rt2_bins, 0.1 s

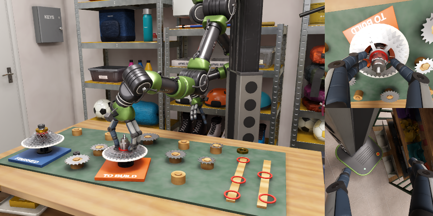R 92 -142 844, -4 56 -82, 63 66 42, 126, tips 0 -75 146, 12 74 147, -12 74 147. L 498 611 995, -1 1 -100, 79 -61 -1, 52, tips 0 35 145, 12 -34 146, -12 -34 146. Base. Camera 427 1541 1352, -6 -97 -24, -100 7 -2

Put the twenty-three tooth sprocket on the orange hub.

0 128 128 128 128 128 128 0 128 128 128 128 128 128 128 128 128 128 127 131 128 128 130 97 128 135 128 128 122 128 128 122 128 128 128 128
